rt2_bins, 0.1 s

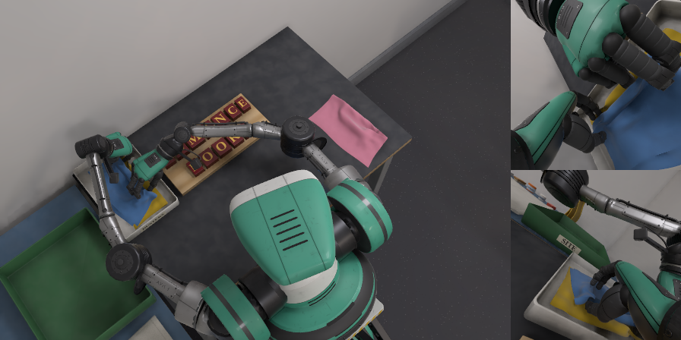R 597 183 43, -1 44 -90, 0 90 44, 31, tips 15 24 124, 24 70 125, 6 70 125, -10 40 65, -22 39 56. L 738 190 42, 32 26 -91, 0 96 28, 29, tips 15 -24 124, 24 -69 126, 6 -68 125, -10 -41 64, -22 -39 57. Base. Camera -156 286 1520, 36 -25 -90, -62 -78 -4

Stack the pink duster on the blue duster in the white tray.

0 128 128 128 128 128 128 168 128 128 128 128 128 128 128 128 128 128 128 128 128 128 129 128 128 128 128 128 128 167 128 128 128 128 128 128 127 129 128 128 128 129 128 128 128 128 128 128
